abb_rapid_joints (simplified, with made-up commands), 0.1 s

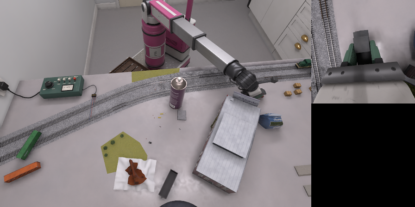R joints -66 99 242 256 40 -84 110, 262 1024 42, -49 46 -74, 68 73 0, 35. Camera 1014 952 832, -38 -34 -86, -64 77 -2
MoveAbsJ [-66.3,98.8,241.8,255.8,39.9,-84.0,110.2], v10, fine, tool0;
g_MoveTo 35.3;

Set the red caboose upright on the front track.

MoveAbsJ [-66.3,99.1,241.8,255.8,39.8,-84.2,110.4], v20, fine, tool0;
g_MoveTo 25.3;
